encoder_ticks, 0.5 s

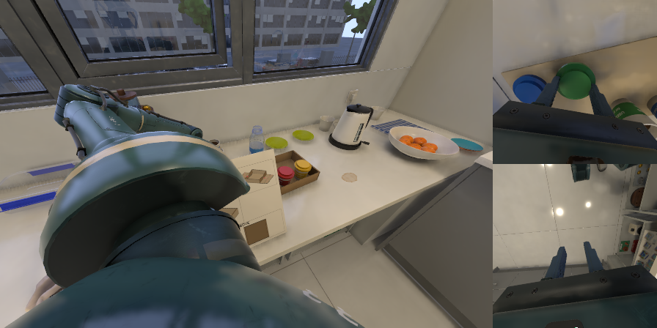R joints 98 59 -96 123 93 -88 63, 379 -227 206, 1 0 -100, 0 100 0, 34. L joints 71 113 -109 91 99 -53 -58, 167 643 42, 1 -1 -100, 53 85 0, 56. Torso joints 374. Base. Head 60 40. Camera 72 74 561, 38 66 -64, 87 -50 0
3158,2724,959,3444,3109,1041,2764,34,2856,3328,811,3086,3172,1442,1391,56,374,0,0,2048,2733,2504

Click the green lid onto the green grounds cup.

3157,2723,958,3444,3108,1042,2765,34,2867,3386,967,3117,3165,1269,1338,51,375,0,0,2048,2733,2504
